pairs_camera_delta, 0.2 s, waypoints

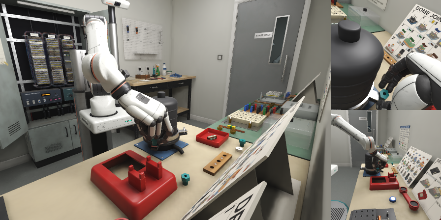R -42 98 620, 5 86 51, 97 8 -24, 27, tips 20 43 176, 35 91 178, 9 92 177, -14 57 86, -31 57 78. Base. Camera 361, 1 -96 -29

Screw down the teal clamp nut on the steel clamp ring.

position x=+1 y=+1 z=-1 rotation rx=+0.9 ry=-21.7 rz=-6.7 grip=-8 thumb thumb_x=+1 thumb_y=+4 thumb_z=+1 index index_x=-1 index_y=-5 index_z=+0 middle middle_x=+0 middle_y=-4 middle_z=+1 ring ring_x=+0 ring_y=+0 ring_z=+8 little little_x=+1 little_y=-2 little_z=+7 | base forward=+0 left=+0 turn_left=+0.0
